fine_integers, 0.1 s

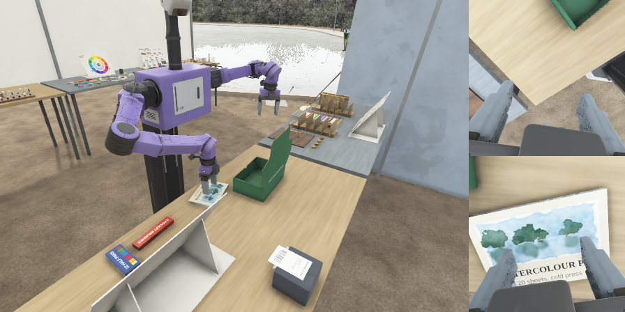R 374 -147 834, 5 2 -100, 28 -96 0, 76. L 414 273 1079, -1 1 -100, -73 -69 0, 76. Base. Camera 995 -863 1514, -50 72 -48, 82 58 3
37356,-14671,83389,-30999,-4373,-841,7573,41420,27302,107855,-28777,12432,161,7620,0,0,0

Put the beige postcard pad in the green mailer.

38624,-19745,84479,-31005,-4512,-534,7573,41729,21726,103442,-29996,9381,13,7620,1,0,-3
